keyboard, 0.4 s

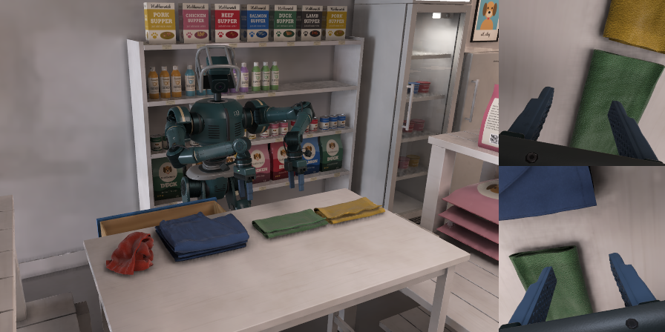R -7 701 1669, 9 98 -16, -45 18 88, 61. L 209 703 1775, 9 98 -15, 45 -18 -88, 62. Base. Camera 1723, 0 33 95, 100 -1 0

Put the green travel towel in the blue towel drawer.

B 22 27 0.0
